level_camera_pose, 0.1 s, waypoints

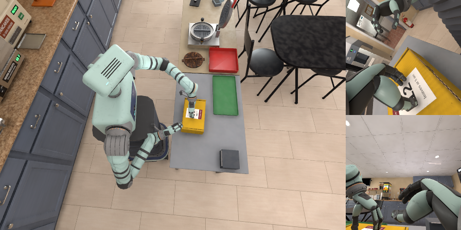R 10 994 339, 69 29 66, 62 -72 -33, 26, tips 13 20 105, 18 58 106, 4 59 105. L 107 1074 451, 18 98 -2, 5 1 100, 42, tips 14 -13 105, 18 -69 106, 4 -67 105. Base. Camera 1171, -3 93 38, 100 3 0
R503748335569529566562428467026t500500500i500500500m500500500 L527769363518598498505501600042t500500500i500500500m500500500 B500500500

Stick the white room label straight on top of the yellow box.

R502748332569530565562428467026i500499500 L522769363517599497505502600042i501502500
